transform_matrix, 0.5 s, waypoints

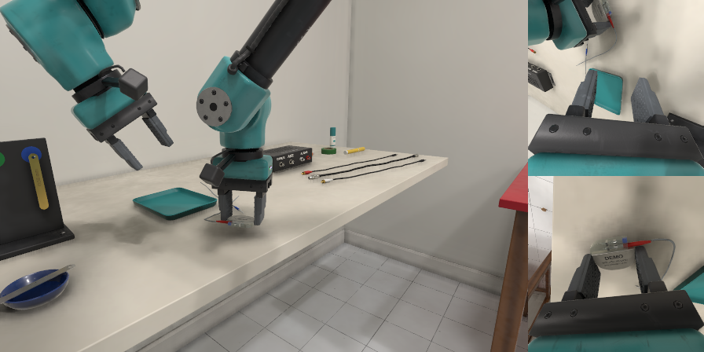R 658 -2 37, 2 4 -100, 65 76 4, 49. L 688 139 164, 4 -50 -86, -10 86 -50, 47. Camera 190 211 237, 85 -47 -25, -49 -87 -3
right matrix: -0.756 0.654 0.019 0.658 0.654 0.755 0.042 -0.002 0.013 0.044 -0.999 0.037; gripper: 0.049
left matrix: -0.994 -0.103 0.036 0.688 -0.107 0.858 -0.503 0.139 0.020 -0.503 -0.864 0.164; gripper: 0.047

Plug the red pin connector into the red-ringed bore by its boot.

right matrix: -0.786 0.617 0.041 0.657 0.616 0.787 -0.031 0.010 -0.051 0.001 -0.999 0.014; gripper: 0.039
left matrix: -0.997 -0.076 0.015 0.683 -0.076 0.929 -0.363 0.226 0.013 -0.363 -0.932 0.179
